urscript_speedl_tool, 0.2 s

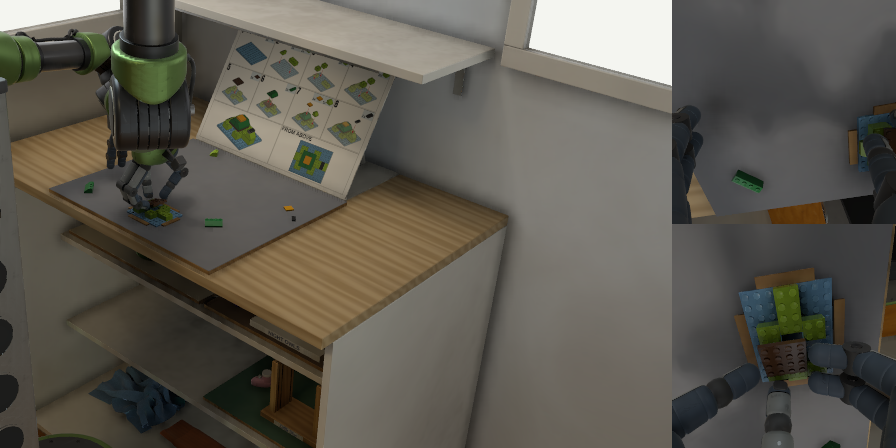R -280 755 1486, -7 100 2, -67 -3 -74, 34, tips 0 -26 129, 12 26 131, -12 25 131. L -334 739 1565, 0 100 0, 58 0 -82, 126, tips 0 75 145, 12 -74 147, -12 -74 147. Base. Camera 779, 4 46 89, 100 -8 0

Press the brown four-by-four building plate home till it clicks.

speedl(in_tool([0.000, 0.000, 0.000, 0.00, 0.00, 0.00]), a=5) # right
rq_move(187) # right
set_thumb([0.000, 0.000, 0.000]) # right
set_index([0.000, 0.000, 0.000]) # right
set_middle([0.000, 0.000, 0.000]) # right
speedl(in_tool([0.001, 0.000, 0.015, 0.00, 0.00, 0.00]), a=5) # left
rq_move(0) # left
set_thumb([0.000, 0.000, 0.000]) # left
set_index([0.000, 0.000, 0.000]) # left
set_middle([0.000, 0.000, 0.000]) # left
set_base([0.000, 0.000, 0.00])
